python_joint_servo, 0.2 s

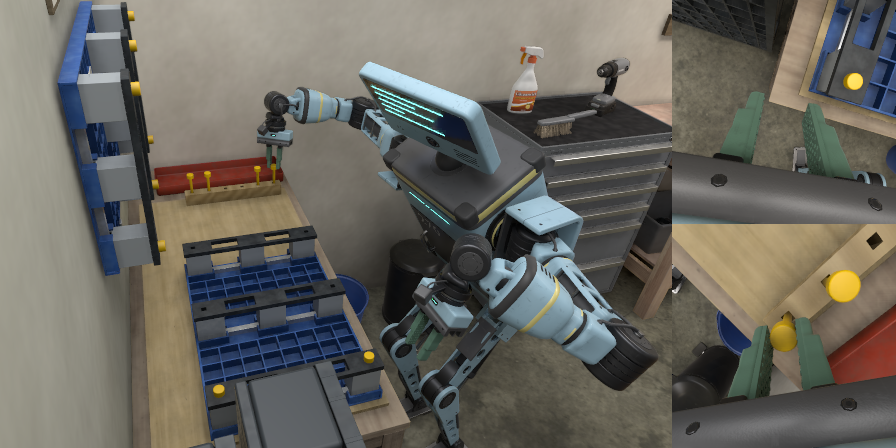R joints 130 105 -88 97 -81 94 -56, 341 -618 123, 13 16 -98, 77 -64 0, 20. L joints 120 74 -60 124 -90 98 44, 457 350 228, 37 -3 -93, -10 -100 0, 33. Torso joints 347. Base. Camera 965 873 974, -42 -71 -56, -88 48 5
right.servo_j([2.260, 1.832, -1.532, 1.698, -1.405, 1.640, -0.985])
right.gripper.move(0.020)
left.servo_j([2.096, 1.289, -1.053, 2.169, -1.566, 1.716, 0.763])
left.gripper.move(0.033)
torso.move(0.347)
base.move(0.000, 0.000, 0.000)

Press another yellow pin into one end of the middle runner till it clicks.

right.servo_j([2.322, 1.797, -1.473, 1.673, -1.405, 1.754, -0.956])
right.gripper.move(0.000)
left.servo_j([2.098, 1.288, -1.051, 2.167, -1.564, 1.717, 0.762])
torso.move(0.346)
